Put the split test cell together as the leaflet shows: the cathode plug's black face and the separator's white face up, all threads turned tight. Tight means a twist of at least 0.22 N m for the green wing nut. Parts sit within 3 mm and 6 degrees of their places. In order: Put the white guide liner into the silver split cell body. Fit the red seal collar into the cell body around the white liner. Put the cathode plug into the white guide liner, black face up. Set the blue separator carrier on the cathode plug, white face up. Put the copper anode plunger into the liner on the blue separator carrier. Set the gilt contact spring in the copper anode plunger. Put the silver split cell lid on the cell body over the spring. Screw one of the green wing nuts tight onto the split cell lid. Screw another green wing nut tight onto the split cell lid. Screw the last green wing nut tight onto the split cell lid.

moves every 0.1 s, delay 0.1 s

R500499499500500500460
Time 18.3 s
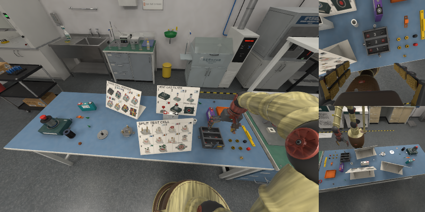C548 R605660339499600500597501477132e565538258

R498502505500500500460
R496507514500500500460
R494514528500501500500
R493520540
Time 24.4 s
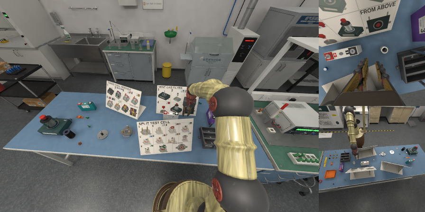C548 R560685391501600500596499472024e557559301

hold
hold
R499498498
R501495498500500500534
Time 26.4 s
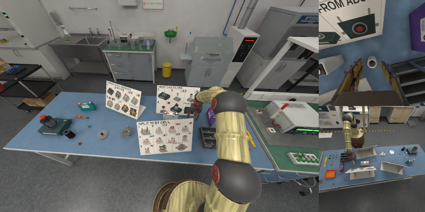C548 R580708394500600500596500472058e567573313

R501517500
R501521499
R501515500
hold
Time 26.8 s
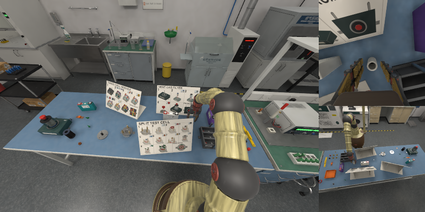C548 R581714395500600499596500472058e567577315

R501501498
hold
R501498498501500500466
hold
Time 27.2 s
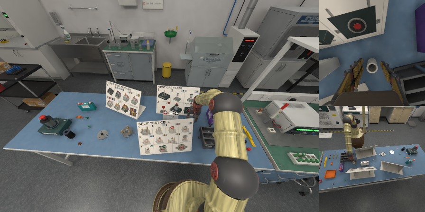C548 R581716395500600500596500472058e568578316

R500498499
hold
hold
hold
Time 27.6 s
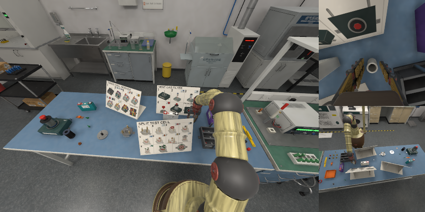C548 R580716395500600500596500472048e567578316

hold
hold
hold
hold
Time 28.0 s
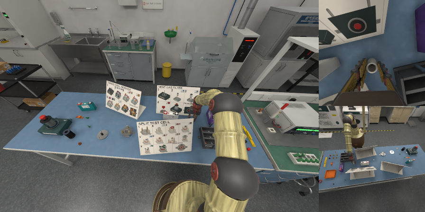C548 R580716395500600500596500472034e567578315

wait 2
R500487499
R497474498
R490459498
R481452495
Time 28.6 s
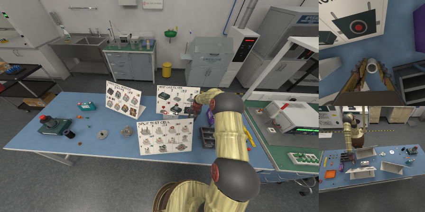C548 R580712395500600501596500472034e567575313

R469452494
R460458492
R452467491
R448473491
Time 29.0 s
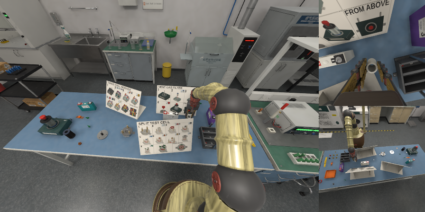C548 R569695393501600501596500472034e560565306

R445479490
R444482490
R443484490
R443484490
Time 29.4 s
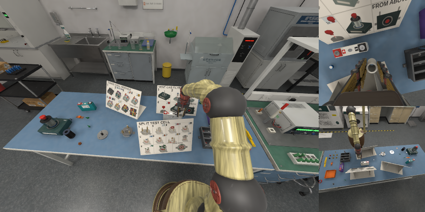C548 R547686390501600501596499472034e551559301

R443485490
R443486490
R443487490
R443488490
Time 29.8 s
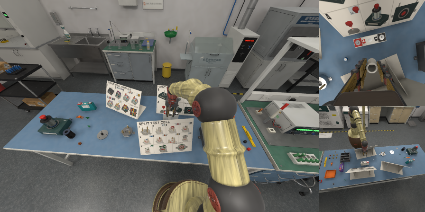C548 R524681386501600500596499472034e541556297

R442489490
R442491490
R442495490
R442498490
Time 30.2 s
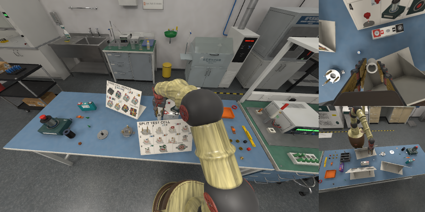C548 R501677382501600500596499472034e532556295

R442500489
R442501489
R442502489
R442502490
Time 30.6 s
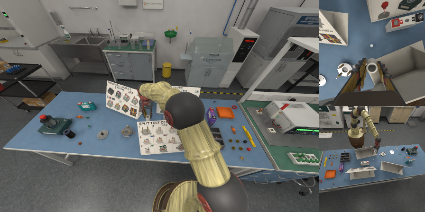C548 R477677379501600500596499472034e521560295

R443503489
R443504489
R443507489
R445511489
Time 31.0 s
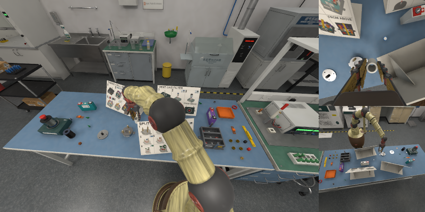C548 R454679375501600500596499472034e509566296

R451518490
R460523492
R476524495
R490519497
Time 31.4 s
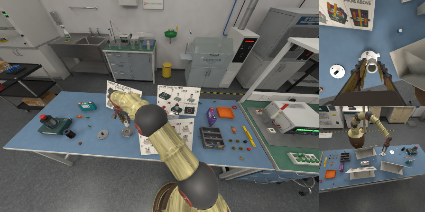C548 R434686371501600500596499472034e498575298

R499510498
hold
hold
R502510497
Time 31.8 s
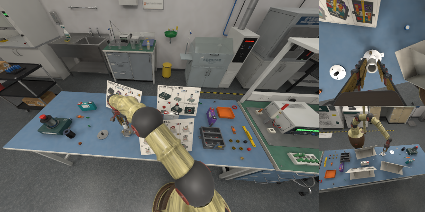C548 R431692371500600500596500472034e495579299

R502522495
R503533495
R502533497
R502528498
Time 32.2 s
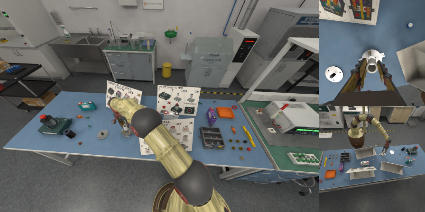C548 R431700370501600500596499472034e494582300

R501520498
R501514498
R501511498
R501506498
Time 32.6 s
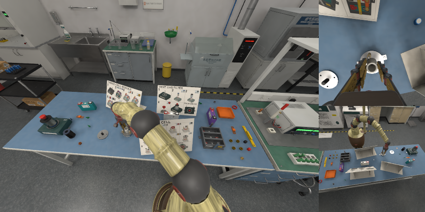C548 R431710370501600500596499472034e492587302

R501501499
hold
hold
R501499499500500500510
R501499499500500500509
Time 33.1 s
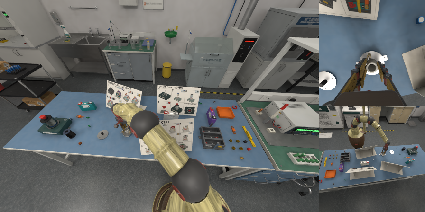C548 R431712370500600500596500472034e492588302

hold
hold
hold
hold
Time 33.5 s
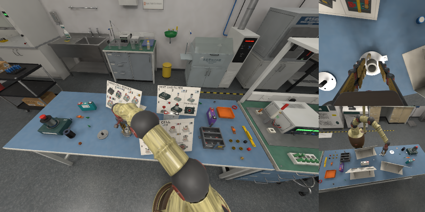C548 R431712370501600500596499472043e492588302

hold
hold
R501486499
R501472499500500500531
R504459500
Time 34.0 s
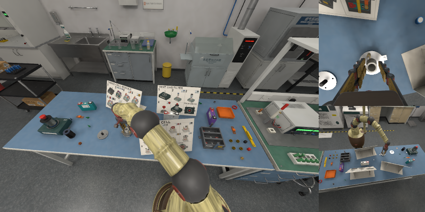C548 R432710369501600500596499472043e492587302

R512456501
R526459506
R541465510500500500500
R551474512
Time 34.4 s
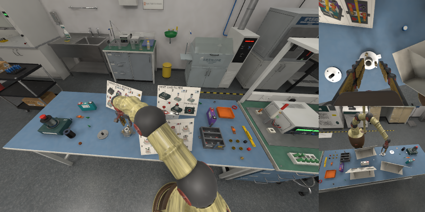C548 R438694372500600500596500472053e498578299

R556480514500499500500
R557486514
R558488514
R558491514
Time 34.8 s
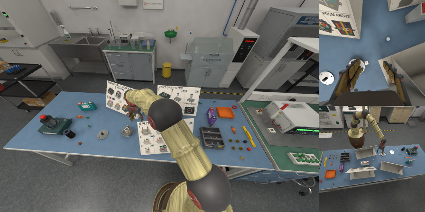C548 R459687378499600500596501473074e510569299

R559492515
R559494515500499499500
R559493515
R559494514
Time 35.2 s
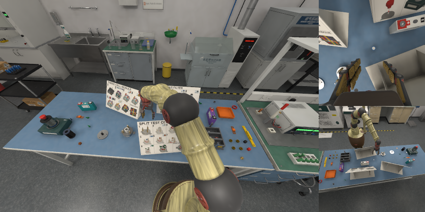C548 R483685384499600500597501474074e521564300

R559493514
R559494513
R558493514500499499500
R558493515
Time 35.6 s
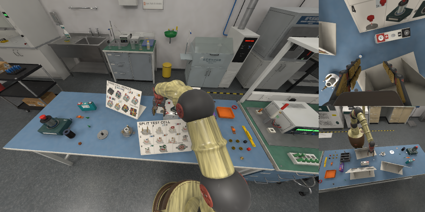C548 R506683390499600500597501474074e532562301

R559494515
R559494515
R559494514
R558493514
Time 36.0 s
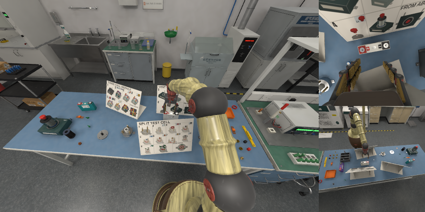C548 R529681397499600500597500475074e542562304

R558494514500499499500
R557494515
R555495514
R544495510
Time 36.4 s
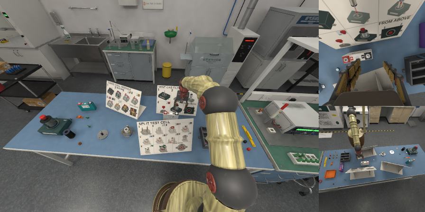C548 R551680403500600500597500476074e552563307

R530496506
R515496502
hold
hold
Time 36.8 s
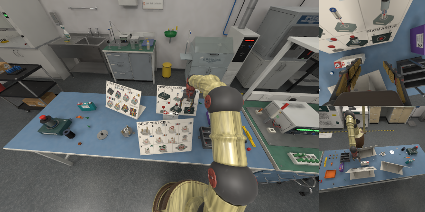C548 R562679406500600500597500476074e557565309

hold
R501499499
hold
hold
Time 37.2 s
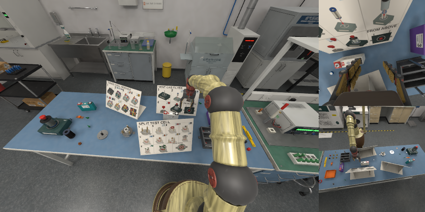C548 R562679406500600500597500476074e557565309

B502495500
B506487500
B512477500
B516467500
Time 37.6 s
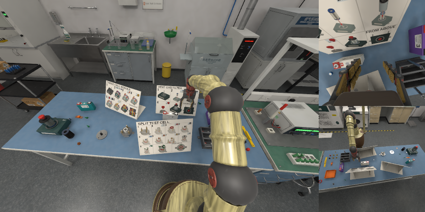C548 R563678406501600500597499476074e558565309

B521458500
B524450500
B527444500
B529439500
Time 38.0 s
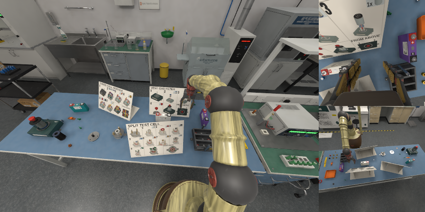C548 R563679406500600500597500476074e555565309

B531436500
B532434499
B532434499
B532436500
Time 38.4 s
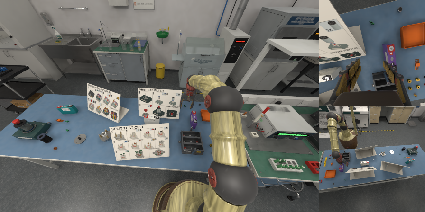C548 R562679406500600500597500476074e554565309

B530439500
R499498498 B528444500
B524450500
B521457500
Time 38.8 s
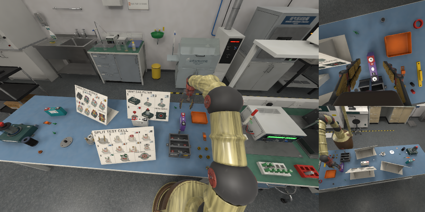C548 R561679405500600500597500476074e553565308

B517466500
B512475500
B507485500
hold
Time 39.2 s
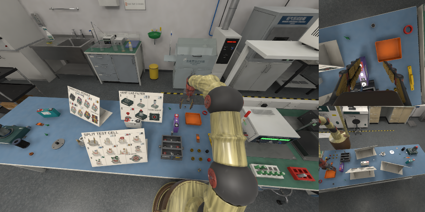C548 R561679405500600500597500476074e555565308

hold
hold
hold
hold
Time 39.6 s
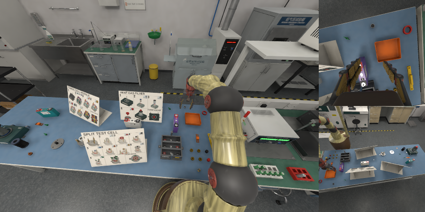C548 R562678406501600500597500476074e558565309

hold
hold
hold
hold
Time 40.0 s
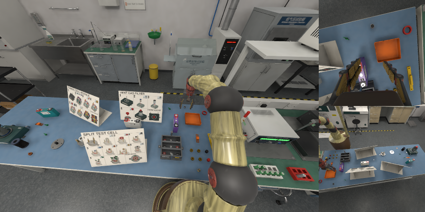C548 R562679406500600500597500476074e557565309

R511502502
R523507507
R538514512
R547517517
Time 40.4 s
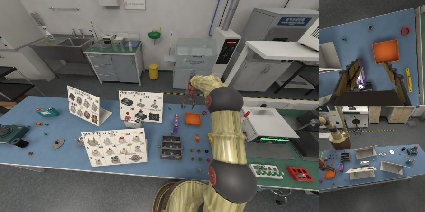C548 R568681408500600500597500476074e560567311

R552519518
R553519519501499500500
R552520519
R552521519
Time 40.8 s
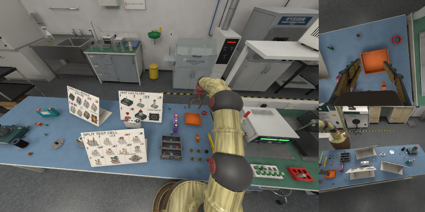C548 R587689415500600500597500477074e568577318

R552522520
R552524519
R551527517
R548530515
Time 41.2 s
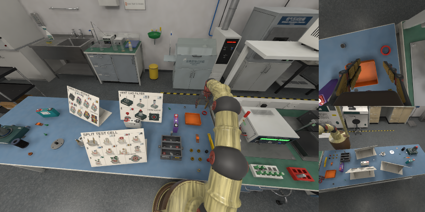C548 R608699424499600500597500477074e579593326

R542535510501499499500
R533538506
R520533502
R510523500
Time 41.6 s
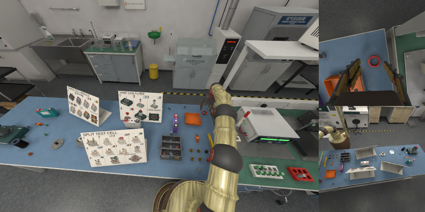C548 R623714428499600499597500478074e588612332

R502510499
hold
R498499498500500500500
hold
